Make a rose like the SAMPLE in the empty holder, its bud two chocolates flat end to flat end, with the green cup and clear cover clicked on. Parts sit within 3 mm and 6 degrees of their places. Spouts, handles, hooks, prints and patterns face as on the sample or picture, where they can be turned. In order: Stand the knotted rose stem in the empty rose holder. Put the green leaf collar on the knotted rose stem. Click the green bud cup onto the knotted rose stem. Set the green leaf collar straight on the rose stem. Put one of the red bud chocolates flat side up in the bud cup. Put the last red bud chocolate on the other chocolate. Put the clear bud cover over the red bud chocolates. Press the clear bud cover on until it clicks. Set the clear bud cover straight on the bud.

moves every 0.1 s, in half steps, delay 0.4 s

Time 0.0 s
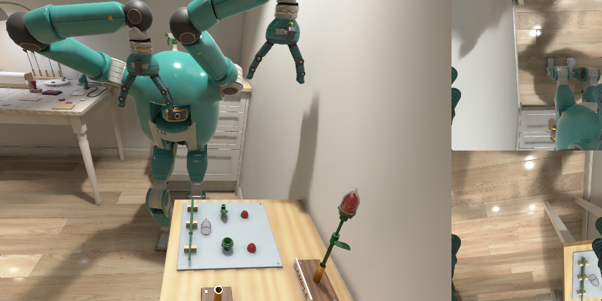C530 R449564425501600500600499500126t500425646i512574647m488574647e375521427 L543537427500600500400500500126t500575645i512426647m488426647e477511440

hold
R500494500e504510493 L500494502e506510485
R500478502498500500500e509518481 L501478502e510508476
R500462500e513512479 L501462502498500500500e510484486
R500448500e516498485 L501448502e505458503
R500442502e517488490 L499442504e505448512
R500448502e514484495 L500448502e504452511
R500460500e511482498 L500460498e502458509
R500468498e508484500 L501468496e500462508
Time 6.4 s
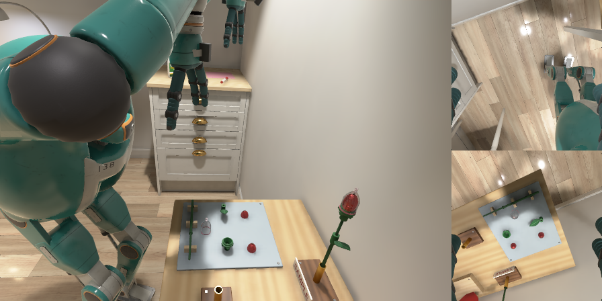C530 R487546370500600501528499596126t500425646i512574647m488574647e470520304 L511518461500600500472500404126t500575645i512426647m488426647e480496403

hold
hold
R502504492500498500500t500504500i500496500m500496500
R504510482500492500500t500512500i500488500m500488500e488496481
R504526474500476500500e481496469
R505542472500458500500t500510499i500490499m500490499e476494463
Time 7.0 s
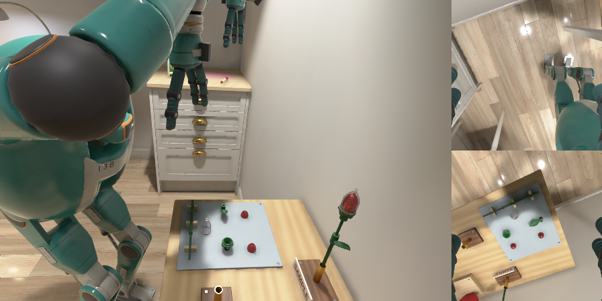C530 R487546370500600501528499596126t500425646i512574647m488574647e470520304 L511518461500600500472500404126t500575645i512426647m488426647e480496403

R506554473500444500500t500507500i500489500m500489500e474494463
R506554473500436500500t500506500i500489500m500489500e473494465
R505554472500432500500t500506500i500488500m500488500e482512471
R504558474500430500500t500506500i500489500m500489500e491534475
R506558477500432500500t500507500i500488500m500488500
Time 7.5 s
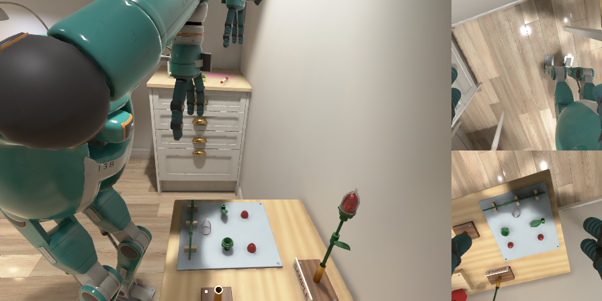C530 R488551366500600500511499599106t500438646i512561647m488561647e466519298 L511519461500600500472500404126t500575645i512426647m488426647e480496403

R505556479500432500500t500508500i500488500m500488500
R503558480500432500500t500509500i500488500m500488500
R505560481500430500500t500509500i500488500m500488500
R504558482498430500500t500509500i500488500m500488500
R504560482498430500500t500509500i500488500m500488500
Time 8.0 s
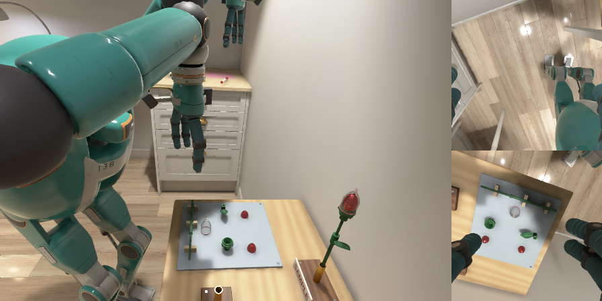C530 R489567359500600501451500587079t500447646i512543647m488543647e462525290 L511518461500600500472500404126t500575645i512426647m488426647e480496403

R503560486500432500500t500512500i500494500m500494500e491534486
R501560488500434500500t500512500i500494500m500494500e491532487
R501562488500440500500t500513500e492534492
R502560492500450500500t500503499i500498499m500498499
R501552496500470500500t500508498i500492498m500492498
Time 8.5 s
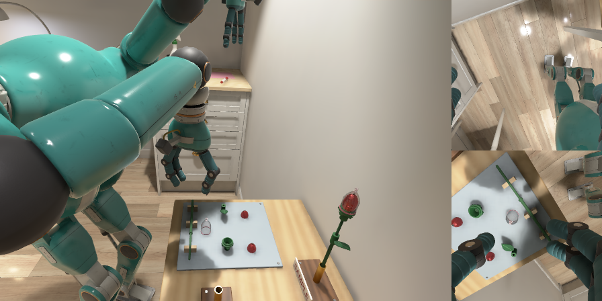C530 R491583353500600500409500540047t500461646i512525647m488525647e461537286 L511518461500600500472500404126t500575645i512426647m488426647e480496403

R500536498500488500500t500504500i500499500m500499500
R500518500
Rt500504499i500498500m500498500
R500500500t500502500i500501500m500501500
hold
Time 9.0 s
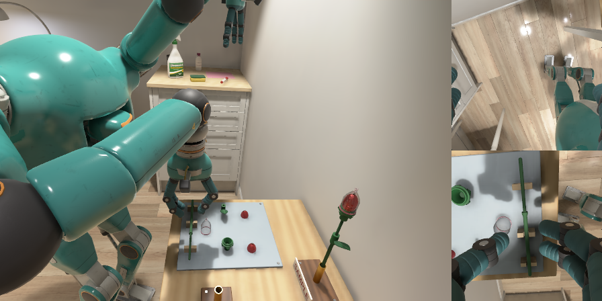C530 R491599351500600500400500494026t500475645i512518646m488518646e458546283 L511518461500600500472500404126t500575645i512426647m488426647e480496403

R500502500
R500516500
R502532499
R502548499
R502556500502500500500
R500548500
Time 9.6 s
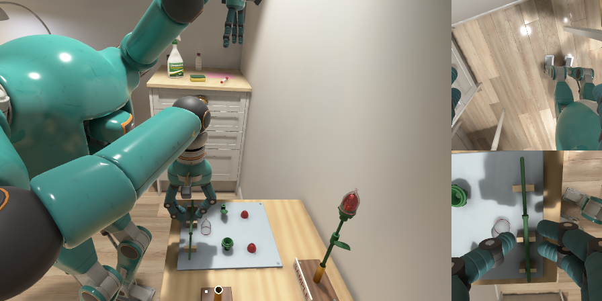C530 R491601351500600500400500492021t500480645i512518646m488518646e458547283 L511518461500600500472500404126t500575645i512426647m488426647e480496403

R500530498
R500514500
hold
hold
hold
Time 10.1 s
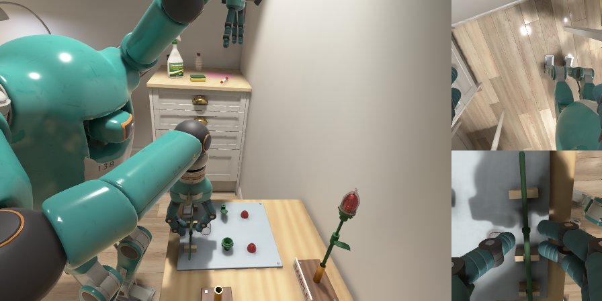C530 R492613351500600500400500492021t500480645i512519646m488519646e457554283 L511519461500600500472500404126t500575645i512426647m488426647e480496403

Rt500505500i500496500m500496500
hold
Rt500505500i500496500m500496500
Rt500505500i500496500m500496500
Rt500505500i500496500m500496500
Rt500505500i500496500m500496500
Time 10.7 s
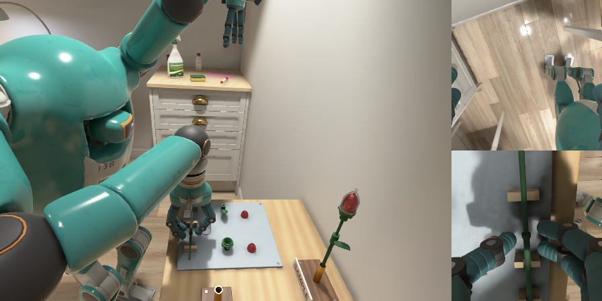C530 R492615351500600501400500492017t500483645i512517646m488517646e457555283 L511518461500600500472500404126t500575645i512426647m488426647e480496403

Rt500505500i500495500m500495500
Rt500501500i500495500m500495500
Rt500501499i500499499m500499499
Rt500505497i500497498m500498498
R500498500i500498499
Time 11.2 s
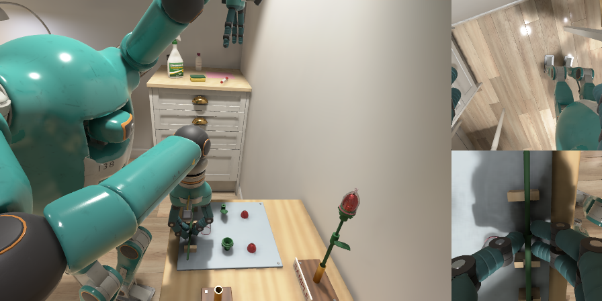C530 R492615351500600501400500492005t500490646i512511647m488511646e457555283 L511518461500600500472500404126t500575645i512426647m488426647e480496403

R500494500t500505498
R500488500i500497499m500497499
R500484500t500504499
R500486500
hold
hold
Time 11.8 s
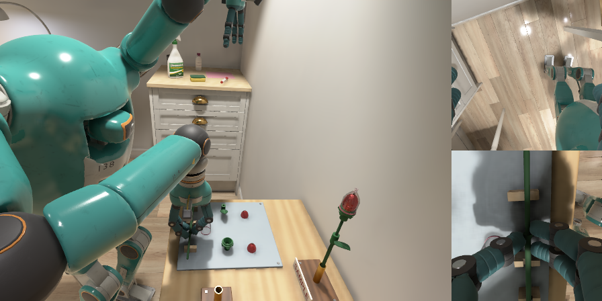C530 R492614351500600501400500492003t500491645i512511647m488511646e457555283 L511518461500600500472500404126t500575645i512426647m488426647e480496403

hold
R500488500498500500500
R502472499495498497500
R504454491484494490500
R508442483471490485500
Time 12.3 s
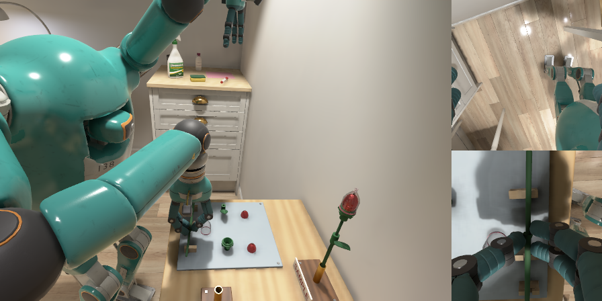C530 R491612350500600501400500492003t500491645i512511647m488510646e457553283 L511518461500600500472500404126t500575645i512426647m488426647e480496403

R512438476456484479500e533426533
R513442470444482474500e536398546
R517446465439480473500e532388555
R518448461438480475500e525386568
R518454457438482477500e519394574
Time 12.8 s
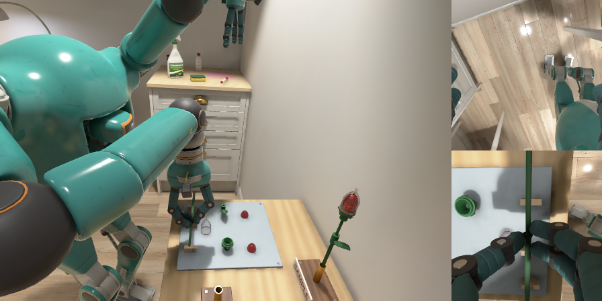C530 R493601348509598485401506486003t500491645i512511647m488510646e460547285 L511518461500600500472500404126t500575645i512426647m488426647e480496403

R519456453435484478500e517408584
R521460454436488483500e514422590
R522464452434490482500e514436604
R523468446432490484500e512448612
R524470442434492484500e511468616
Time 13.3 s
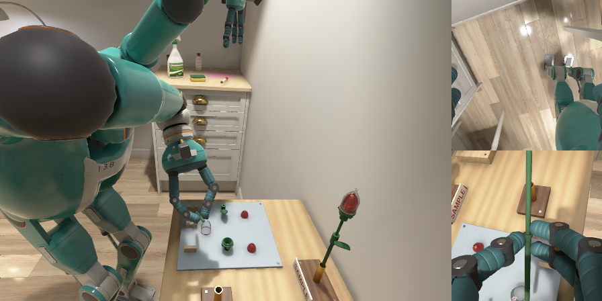C530 R498586335536570438408514462003t500491645i512511647m488510646e468518301 L511519461500600500472500404126t500575645i512426647m488426647e480496403

R525474440442496486500e511488593
R524480444453498489500e513516557
R518500457472500495500
R510512474488500497500
R503514488
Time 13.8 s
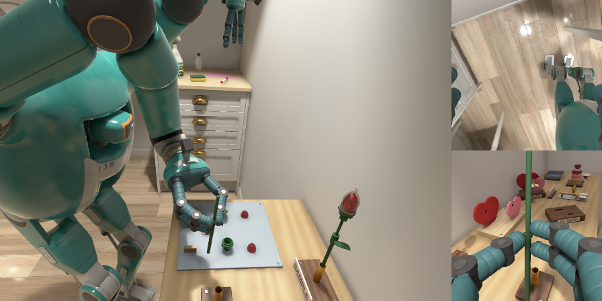C530 R505575320549517415413500450003t500491645i512511647m488510646e472503328 L511518461500600500472500404126t500575645i512426647m488426647e480496403

R500504498i500495498m500498500
hold
hold
hold
R499504498504500501500
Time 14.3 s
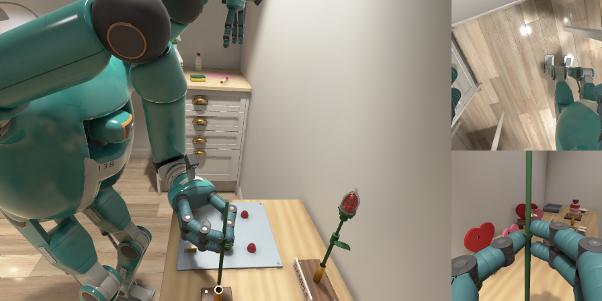C530 R508575312550499413414495450003t500491645i512511647m488510646e475507335 L511519461500600500472500404126t500575645i512426647m488426647e480496403

R499508496506500499500
R499510496
R499512498
R500514500
R500516500
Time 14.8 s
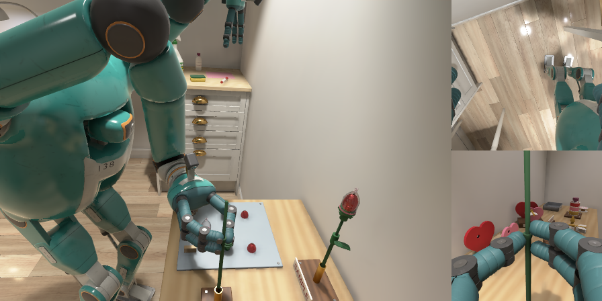C530 R508575312550501413414496450003t500491645i512510646m488511647e474507335 L511518461500600500472500404126t500575645i512426647m488426647e480496403

R500524500
R500532500
R500540500
R500544500
R498536500
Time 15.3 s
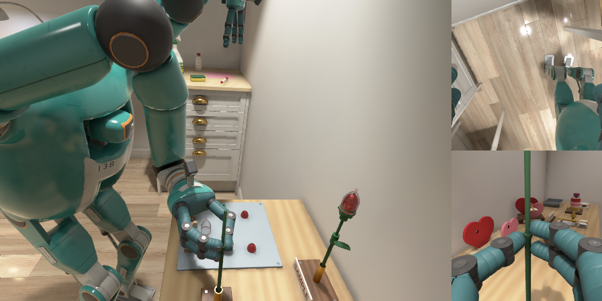C530 R508579312550501413414496450003t500491645i512510646m488511647e475509334 L511518461500600500472500404126t500575645i512426647m488426647e480496403

R498524500
R500512500
hold
hold
Rt500503499i500497499
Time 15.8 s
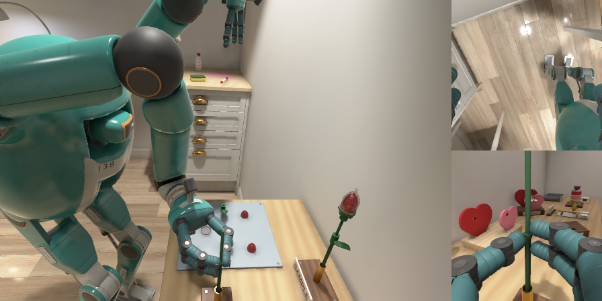C530 R508589311550501413413496450003t500491645i512510646m488511647e479519335 L511518461500600500472500404126t500575645i512426647m488426647e480496403

Rt500501500i500499500m500499500
Rt500499500i500501500m500501500
Rt500498500i500502500m500502500
Rt500497500i500503500m500504500
Rt500496500i500504500m500505500
Rt500494500i500504500
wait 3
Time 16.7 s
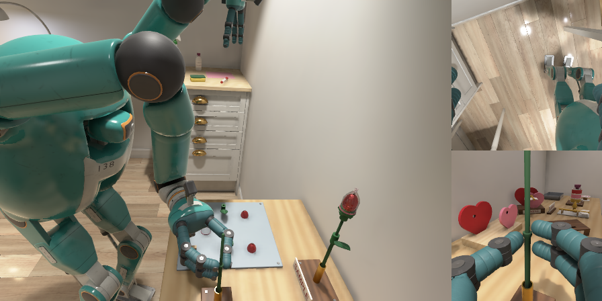C530 R508590311550501413414496450008t500488646i512513647m488513647e479520335 L511518461500600500472500404126t500575645i512426647m488426647e480496403

R499500504
R493500513
R485500527502500499500e500498535
R477498552510500492500e497484557
R477498571524502485500e491474564
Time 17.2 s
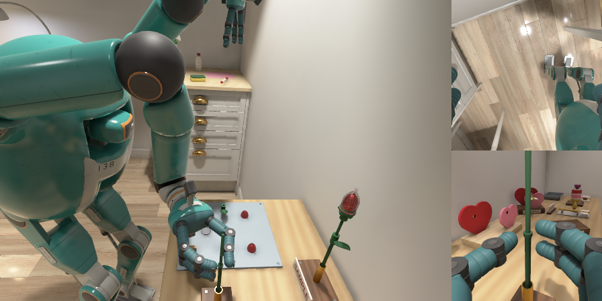C530 R508590311550501413414496450017t500482646i512516647m488516647e479520335 L511518461500600500472500404126t500575645i512426647m488426647e480496403

R486498567541506475500e489466530
R496500552555508466500e490464489
R502498542562512463500
R503502538562516463500
R507496539560520463500
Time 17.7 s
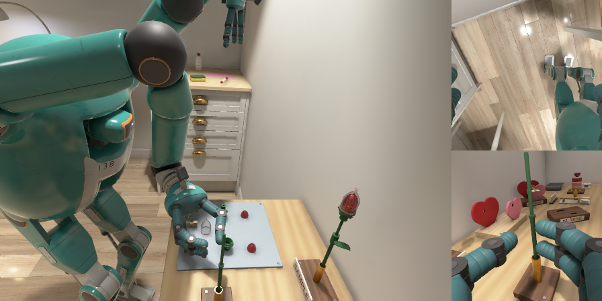C530 R503590324550508414413510451017t500482646i512516647m488516647e478517346 L511519461500600500472500404126t500575645i512426647m488426647e480496403

R505500538560524465500
R506500536559528467500
R506502536559532467500
R506502536559536469500e491492459
R508502537556538472500
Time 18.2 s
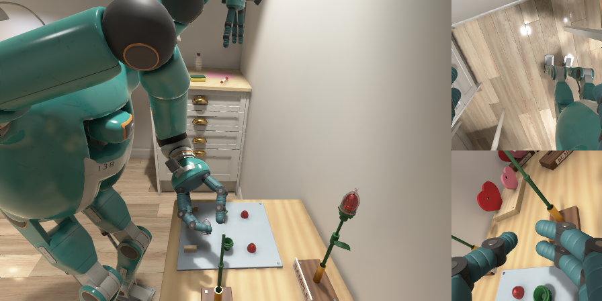C530 R504591336547539420422560483017t500482646i512516647m488516647e476509338 L511518461500600500472500404126t500575645i512426647m488426647e480496403

R508502537555542474500
R508502537555544476500
R508504537552548480500
R508506535549550483500
R508508535551554485500
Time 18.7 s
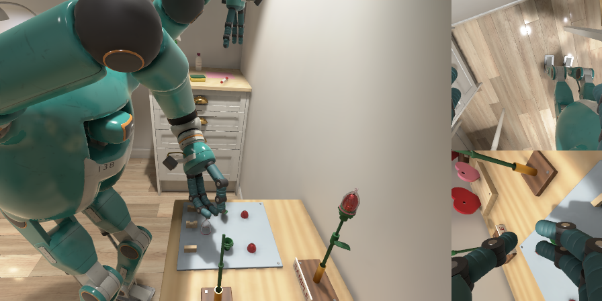C530 R505592346539566435447573543017t500482646i512516647m488516647e474508327 L511519461500600500472500404126t500575645i512426647m488426647e481496403

R508508535548556487500
R508508535545558490500
R506510534545558494500
R508512535544560498500
R509514533541562501500
